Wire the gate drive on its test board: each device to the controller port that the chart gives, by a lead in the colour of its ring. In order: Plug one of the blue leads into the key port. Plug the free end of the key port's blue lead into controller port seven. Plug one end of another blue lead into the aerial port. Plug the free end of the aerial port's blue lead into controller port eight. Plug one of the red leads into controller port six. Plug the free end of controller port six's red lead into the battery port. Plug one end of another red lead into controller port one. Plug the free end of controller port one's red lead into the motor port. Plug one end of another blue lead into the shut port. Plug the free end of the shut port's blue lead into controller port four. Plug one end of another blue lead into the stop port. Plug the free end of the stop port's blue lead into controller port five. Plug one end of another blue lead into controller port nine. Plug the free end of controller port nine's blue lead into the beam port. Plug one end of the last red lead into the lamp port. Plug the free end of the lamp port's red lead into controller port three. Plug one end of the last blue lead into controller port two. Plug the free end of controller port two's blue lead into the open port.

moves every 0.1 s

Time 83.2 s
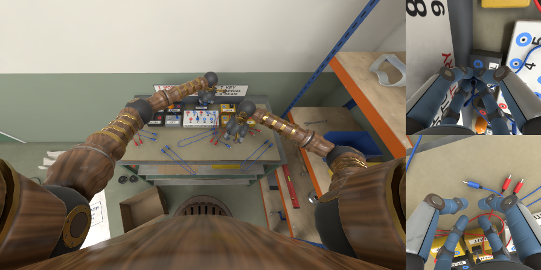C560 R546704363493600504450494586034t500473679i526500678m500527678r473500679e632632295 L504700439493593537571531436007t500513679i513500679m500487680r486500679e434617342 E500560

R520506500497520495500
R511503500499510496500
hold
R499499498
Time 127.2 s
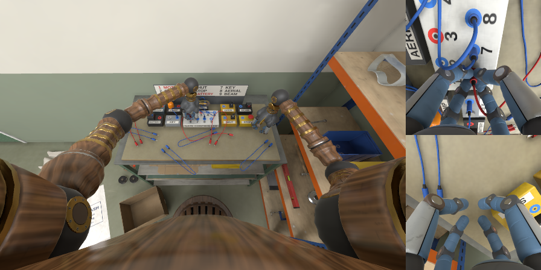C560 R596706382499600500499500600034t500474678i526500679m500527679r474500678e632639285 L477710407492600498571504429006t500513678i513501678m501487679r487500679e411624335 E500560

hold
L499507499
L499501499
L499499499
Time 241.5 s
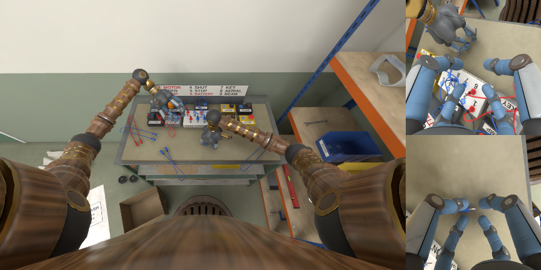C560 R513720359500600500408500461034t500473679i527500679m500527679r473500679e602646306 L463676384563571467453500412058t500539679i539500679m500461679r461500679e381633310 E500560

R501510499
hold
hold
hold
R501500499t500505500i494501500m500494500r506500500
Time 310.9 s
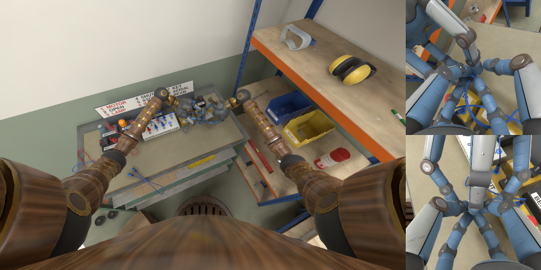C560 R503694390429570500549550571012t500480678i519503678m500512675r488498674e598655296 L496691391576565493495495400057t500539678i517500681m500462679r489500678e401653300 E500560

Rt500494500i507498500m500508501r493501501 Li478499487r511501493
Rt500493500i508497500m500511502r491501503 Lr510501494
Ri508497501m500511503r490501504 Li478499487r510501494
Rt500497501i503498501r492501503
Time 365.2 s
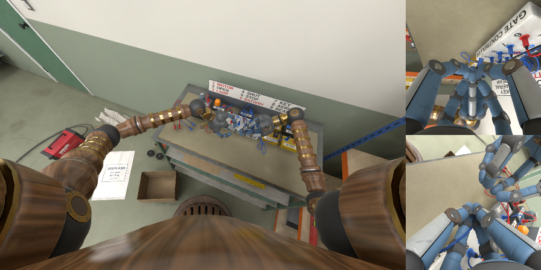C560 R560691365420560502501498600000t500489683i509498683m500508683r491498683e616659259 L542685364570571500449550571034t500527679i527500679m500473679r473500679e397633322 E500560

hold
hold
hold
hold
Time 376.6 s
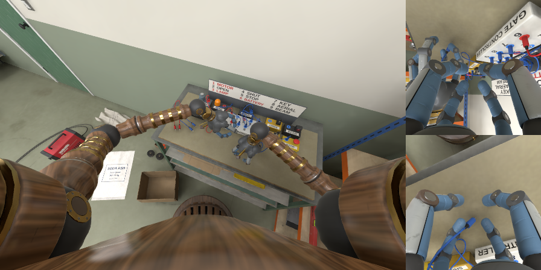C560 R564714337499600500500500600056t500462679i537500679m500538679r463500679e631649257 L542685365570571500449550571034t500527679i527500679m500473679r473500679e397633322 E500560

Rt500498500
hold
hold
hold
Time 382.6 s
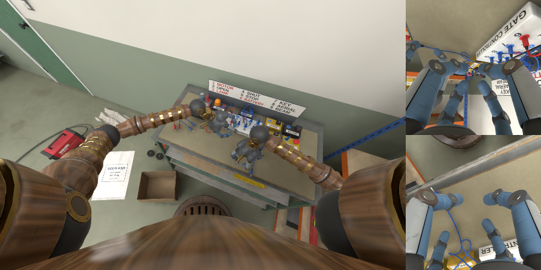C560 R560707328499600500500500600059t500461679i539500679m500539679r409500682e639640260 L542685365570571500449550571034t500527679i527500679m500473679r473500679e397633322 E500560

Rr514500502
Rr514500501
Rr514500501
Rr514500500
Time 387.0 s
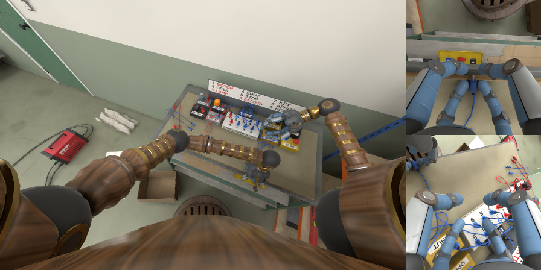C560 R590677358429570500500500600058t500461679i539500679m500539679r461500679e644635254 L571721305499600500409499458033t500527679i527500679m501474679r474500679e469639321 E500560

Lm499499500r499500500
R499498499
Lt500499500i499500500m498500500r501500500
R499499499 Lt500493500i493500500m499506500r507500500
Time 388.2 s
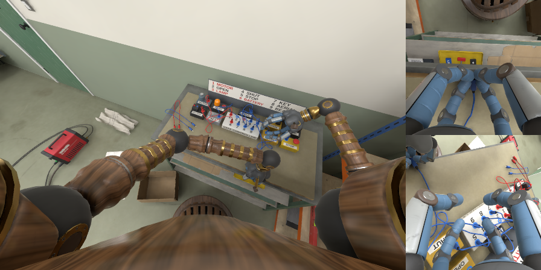C560 R590677358429570500500500600058t500461679i539500679m500539679r461500679e644635254 L571721305499600500409499458009t500513675i510500673m503484676r484504676e469639321 E500560

hold
hold
L499495499
L499488499500501499500
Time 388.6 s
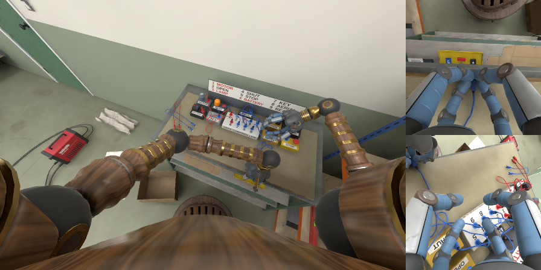C560 R590677358429570500500500600058t500461679i539500679m500539679r461500679e644635254 L571721305499600500409499458009t500513675i510500673m503484676r484504676e469639321 E500560

L498470501500507495500
L497452505501514491500e480486520
L496447518503523485500e466481527
L495452532505531480500e452480528
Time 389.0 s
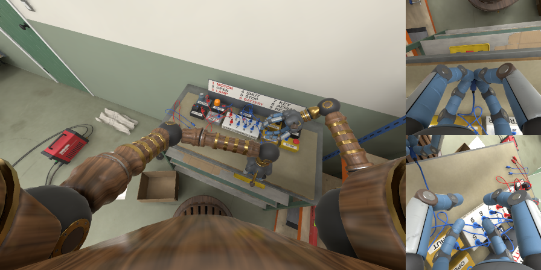C560 R589677358429570500500500600058t500461679i539500679m500539679r461500679e644635254 L571703309513599501403513478009t500513675i510500673m503484676r484504676e459634329 E500560

L493468543507533479500e444483523
L493484549510532479500e443487515
L494494550512531479500e446491508
L494498550514529480500e452491505
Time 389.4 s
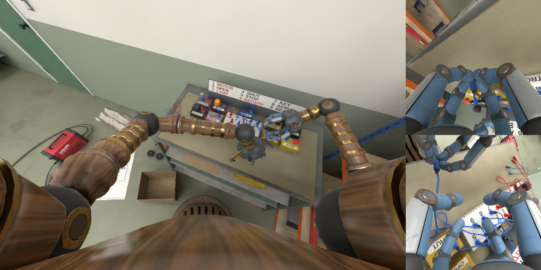C560 R590677358429570500500500600058t500461679i539500679m500539679r461500679e645635253 L570694329544590501414542528009t500513675i510500673m503484676r484504676e436628336 E500560

L494500550515526481500e459490504
L494501549515522482500e467488504
L494501549514518484500
L495500539511512488500
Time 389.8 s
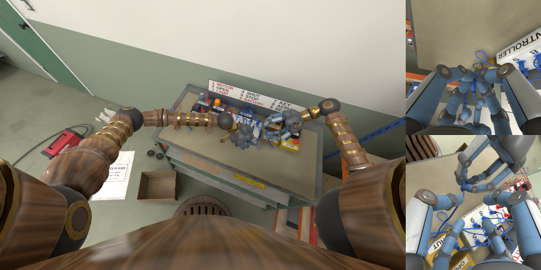C560 R590677358429570500500500600058t500461679i539500679m500539679r461500679e645635253 L569694350566575500442550564009t500513675i510500673m503484676r484504676e421623338 E500560

L497500527507506493500
L499499512503503497500
L499499503
hold
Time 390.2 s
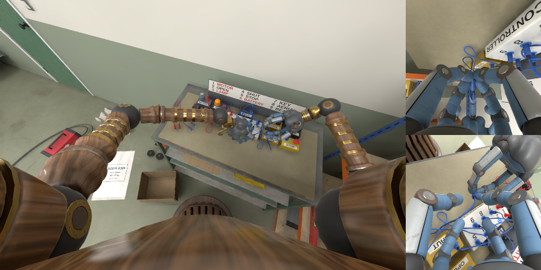C560 R590677358429570500500500600058t500461679i539500679m500539679r461500679e645635253 L569694358570571500450550571009t500513675i510500673m504484676r484504676e419621338 E500560

hold
R494503499
R489507499
R481515498501501501500e492509499
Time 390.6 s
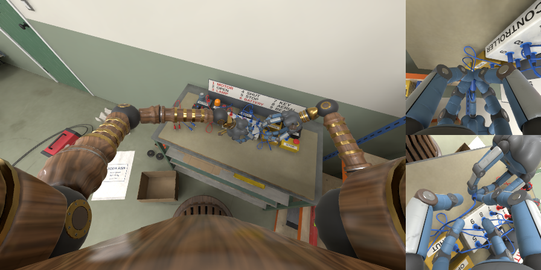C560 R588678358429570500500500600058t500461679i539500679m500539679r461500679e644636253 L569694358570571500450550571009t500513675i510500673m504484676r484504676e419621338 E500560

R475521498502502501500e488514496
R473523498e485516497
R475521498501501500500e487514500
R483514499
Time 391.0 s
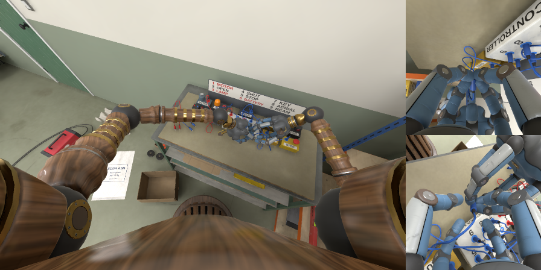C560 R577688358428569503502498600058t500461679i539500679m500539679r461500679e638642251 L569694358570571500450550571009t500513675i510500673m504484676r484504676e419621338 E500560

R491507499
hold
hold
hold
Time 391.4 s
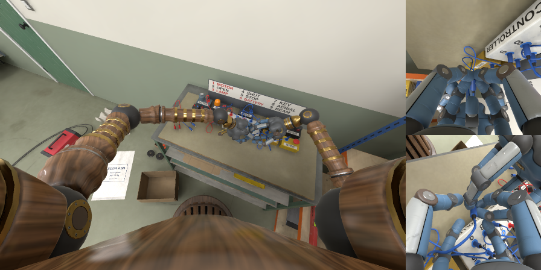C560 R575690357428569503502498600058t500461679i539500679m500539679r461500679e637643251 L569694358570571500449550571009t500513675i510500673m504484676r484504676e419621338 E500560

Ri489500501r511500501
hold
Ri489500501r511500501
Ri489500500r511500500
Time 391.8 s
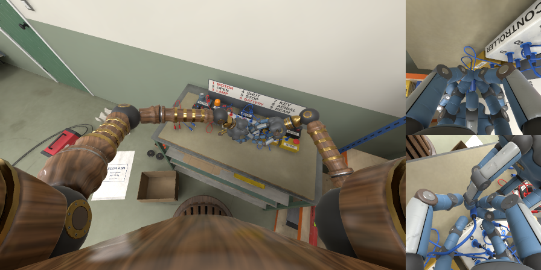C560 R575690358428569503502498600058t500461679i528500680m500539679r472500680e637643251 L569694358570571500449550571009t500513675i510500673m504484676r484504676e419621338 E500560

Ri489500500r511500500
Ri489500500r511500500
Ri489500498r511500498
hold
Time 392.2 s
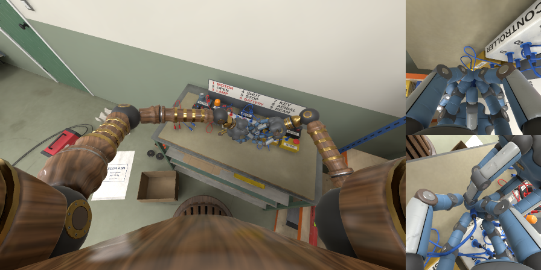C560 R575690358428569503502498600058t500461679i516500680m500539679r484500680e637643251 L569694358570571500449550571009t500513675i510500673m504484676r484504676e419621338 E500560

hold
Ri496500499r507500497
Ri493500498r510500496
Ri491500498r513500495 Lt500503501i502500501m496504498r504496498
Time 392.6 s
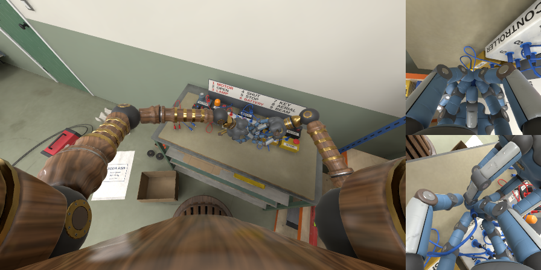C560 R576690358428569503502498600058t500461679i515500680m500539679r485500680e637643251 L569694358570571500449550571009t500513675i510500673m504484676r484504676e419621338 E500560

Ri489500496r515500493 Lt500509503i510500504m496495501r495496501
Ri487500494r516500492 Lt500513504i516500506m496490503r490496503
Ri487500492r517500490 Li514500505m496489503r489496503
Lm497490503r490497503
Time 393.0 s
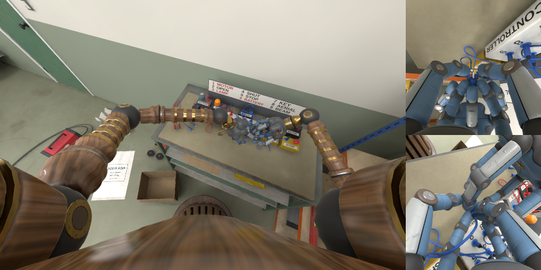C560 R576690358428569503502498600059t500461679i514500681m499539679r486500680e637643251 L569694358570571500449550571031t500526679i524500678m500475678r477500678e419621338 E500560

Lm499495501r492498502
Lm500498501r493499502
hold
L498500499m501500500r495500501
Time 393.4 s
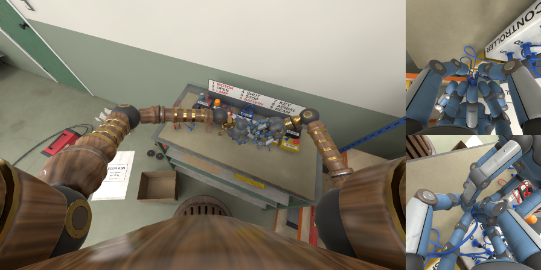C560 R576690358428569503502498600060t500461679i515500681m499540679r487500680e637643251 L569694358570571500450550571034t500526679i526500679m499473679r473499679e419621338 E500560

L496500499
L490497499r496501501
L484494499m502500500r497502502
L481489498m501500500r499502501
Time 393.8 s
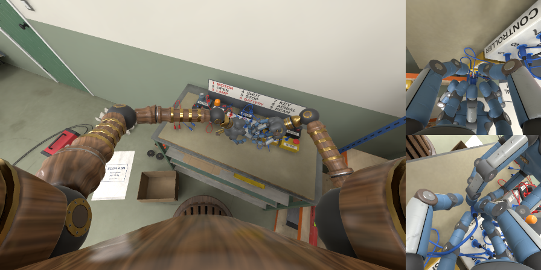C560 R575690357428569503502498600059t500461679i515500681m500539679r487500680e637643251 L564693358570571500449550571034t500526679i526500679m501473679r469500680e415621338 E500560

L482484498r503501499
L484482498m499500500r504500499e485488503
L486483498e487488503
L491489498e493492502
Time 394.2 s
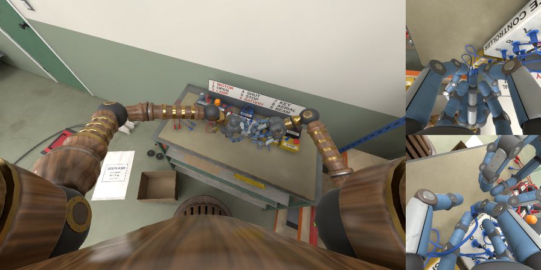C560 R576690358428569503502498600059t500461679i515500681m500539679r487500680e637643251 L558685358570571501449549571034t500526679i526500679m500473679r472500679e408617338 E500560

hold
hold
hold
Rt500514499i496500497m500489500r501500498 L499499499
Rt500514503i494500495m500489501r502500497
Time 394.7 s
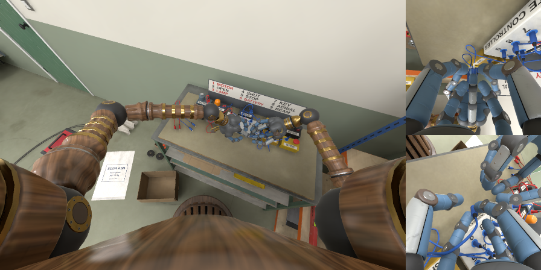C560 R576690358428569503502498600054t500464679i515500681m500537679r486500680e637643251 L558685357570571500449550571034t500526679i526500679m500473679r473500679e407616338 E500560

Rt500514503i491500494m500489501
Rt500517499i490500493m500489500r506501495
Ri489500494m500489500r510501494
Ri489501496m500489500r514501494
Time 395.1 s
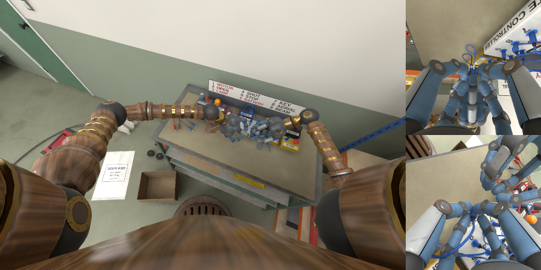C560 R576690358428569503502498600019t500485680i512500678m500523680r484500679e637643251 L558685357570571500449550571034t500526679i526500679m500473679r473500679e407616338 E500560

Rm500489498r515500494
hold
Ri499499500m500494498r504499499
Rt500502499i499499499m500490496r506499497
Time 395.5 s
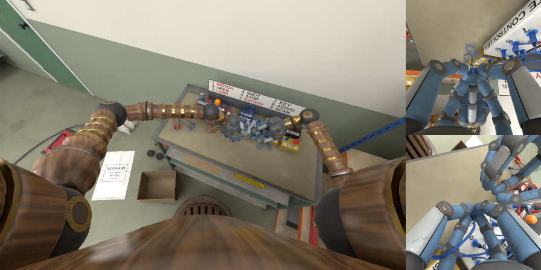C560 R576690358428569503502498600011t500487679i513500680m500517681r484500681e637643251 L558685357570571500449550571034t500526679i526500679m500473679r473500679e407616338 E500560

Rt500503499i498499498m500486495r509499496
Rt500505498i496499496m500483492r512500493
Rt500505497i492501496m500492495r509501495
Rt500514492i480502489m499480488r521501488
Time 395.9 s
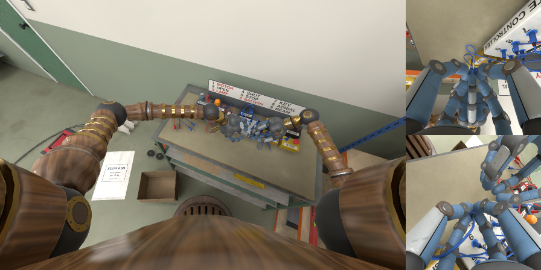C560 R576690358428569503502498600009t500486680i514498679m501514681r485499680e637643251 L558685357570571500450550571034t500526679i526500679m500473679r473500679e407616338 E500560

Rt500522486i469502480m499469478r531501479
Rt500524484i466501476m499465475r535501475
Rt500523485i467501477
hold
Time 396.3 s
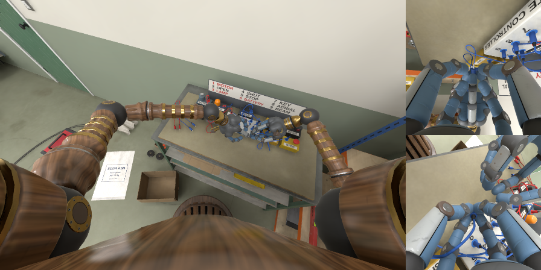C560 R576690358428569503502498600007t500488679i512499679m500514680r486499680e637643251 L558685357570571500450550571034t500526679i526500679m500473679r473500679e407616338 E500560

hold
Rt500517490i474501484m500472482r528501483
Rt500516490i476501485m500474483r526501484
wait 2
R503493500499501499500 L490500502499498501500
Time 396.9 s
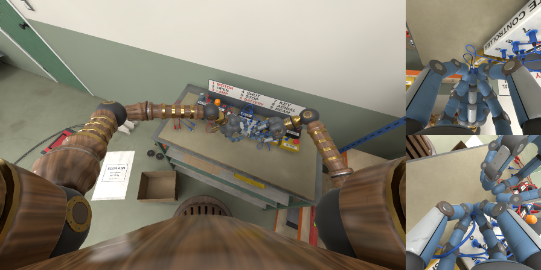C560 R576690358428569503502498600008t500487679i513499679m501515680r486499680e637643251 L558685357570571500450550571034t500526679i526500679m500473679r473500679e407616338 E500560

R510487503497503497500 L479502505496496502500
R526487510493508493500 L462505511492491505500
R542490517490513488500 L446509517488486508500e471491493
R553492521487519484500 L436510521484480511500e469488493
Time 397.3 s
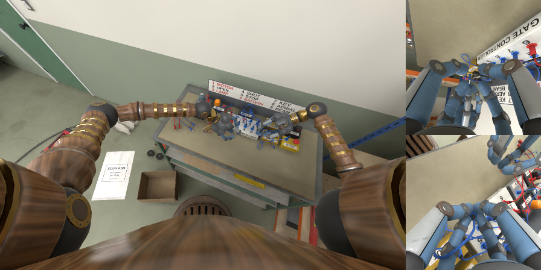C560 R587686362436577504514507599008t500487679i513499679m501515680r486499680e643637256 L542688363565576501437553557034t500526679i526500679m500473679r473500679e398614335 E500560

R556495523486523481500t500518489i474501483m499472482r528501482 L433511522481476513500e473487494
R557496523486526479500t500520488i471501481m499469480r531501480 L433511521480472515500e477486496
R557496523488529477500t500522486i469501478m499466477r533501477 L432511522481468517500e482484498
R557496523491531477500t500522485i467501476m499465475r535501475 L432511522482466518500e486485499
